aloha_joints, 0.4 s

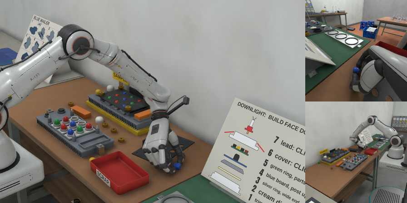R joints 13 53 81 -70 89 157, 594 -328 1, 16 -50 -85, -95 -31 0, 17, tips 24 39 154, 24 94 156, 9 62 105, -14 57 94, -30 56 85. Torso joints 502. Base. Camera -460 -1275 909, 64 65 -41, 72 -69 1
[0.227, 0.930, 1.414, -1.220, 1.552, 2.746, 0.13, 0.024, 0.039, 0.154, 0.024, 0.094, 0.156, 0.009, 0.062, 0.105, -0.014, 0.057, 0.094, -0.030, 0.056, 0.085, 0.502, 0.000, 0.000, 0.000]

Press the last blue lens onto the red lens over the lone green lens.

[0.228, 0.932, 1.415, -1.220, 1.548, 2.747, 0.08, 0.024, 0.044, 0.154, 0.024, 0.089, 0.156, 0.009, 0.062, 0.106, -0.014, 0.057, 0.094, -0.030, 0.056, 0.085, 0.502, 0.000, 0.000, 0.000]
